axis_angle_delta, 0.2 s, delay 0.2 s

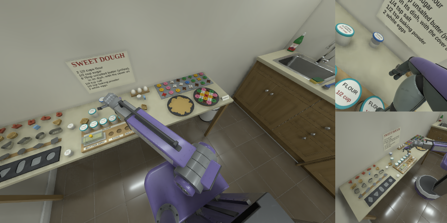R 676 238 128, -1 -1 -100, 100 -4 -1, 73, tips 15 3 122, 24 92 122, 6 92 123, -9 31 78, -19 32 70. Base. Camera 22 138 811, 53 -27 -80, -45 -89 0

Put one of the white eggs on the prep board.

position: 0.1 -0.1 0.0; gripper: 7.3; thumb: 0.0 0.0 0.0; index: 0.0 0.0 0.0; middle: 0.0 0.0 0.0; ring: 0.0 0.0 0.0; little: 0.1 0.0 0.0
base: 3.2 -6.3 0.0
